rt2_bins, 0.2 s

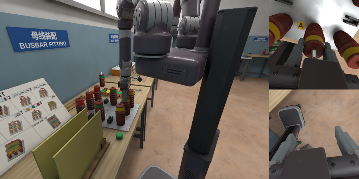R 282 -469 1283, 0 0 -100, 0 -100 0, 94. L 319 46 982, 0 0 -100, 52 -86 0, 47. Base. Camera -187 573 1351, 59 -71 -39, -77 -64 1

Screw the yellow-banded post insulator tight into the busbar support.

0 128 128 128 128 128 128 0 128 128 128 128 128 39 147 128 128 128
